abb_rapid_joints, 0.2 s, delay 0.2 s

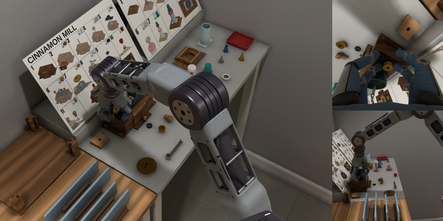R joints 12 29 91 -11 52 -41, 915 -164 93, 12 -18 -98, 82 58 0, 35, tips 18 -25 147, 18 26 147, -18 20 146, -18 -21 147. Torso joints 314. Camera 251 534 1194, 36 -55 -75, -83 -55 1
MoveAbsJ [11.8,28.8,90.6,-10.7,52.2,-41.0], vmax, fine, tool0;
g_MoveTo 34.8;
Set_thumb [18.1,-25.1,146.7];
Set_index [18.4,25.7,146.8];
Set_middle [-18.4,20.4,145.8];
Set_ring [-18.4,-21.1,146.8];
Set_torso [314.4];

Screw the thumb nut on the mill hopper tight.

MoveAbsJ [14.4,27.0,93.5,-4.7,48.0,-70.2], vmax, fine, tool0;
g_MoveTo 34.1;
Set_thumb [18.1,-25.2,146.6];
Set_index [18.4,25.4,146.8];
Set_middle [-18.4,23.5,145.8];
Set_ring [-18.4,-25.2,146.8];
